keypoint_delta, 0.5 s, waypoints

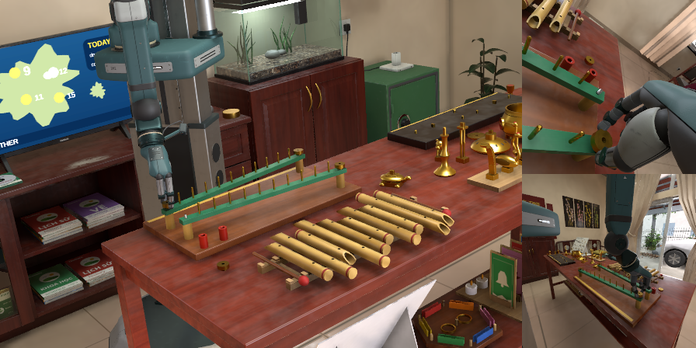R -297 678 1646, 0 100 0, 19 0 -98, 8, tips 7 31 125, 22 65 126, 6 44 70. Base. Camera 1551, -4 36 93, 100 10 0

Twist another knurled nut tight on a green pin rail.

R499500500500500505502500496t510495500i492505500m500500499 B500500500
